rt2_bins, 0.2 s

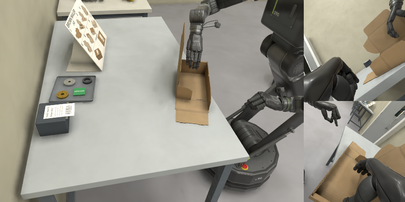R 425 -70 909, 0 1 -100, 33 94 1, 79, tips 15 0 124, 21 94 126, 4 94 125, -13 94 121, -28 93 107. L 315 253 866, 79 -16 -59, -58 11 -81, 0, tips 21 -44 81, 18 -48 125, 6 -44 74, -10 -40 66, -22 -38 59. Base. Camera 925 904 1551, -21 -73 -65, -97 24 4

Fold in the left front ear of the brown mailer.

0 132 136 112 129 127 121 47 128 128 128 128 128 128 128 128 128 128 128 128 129 128 128 128 128 128 128 128 128 255 128 128 128 128 128 128 128 128 128 128 128 128 128 128 128 128 128 128
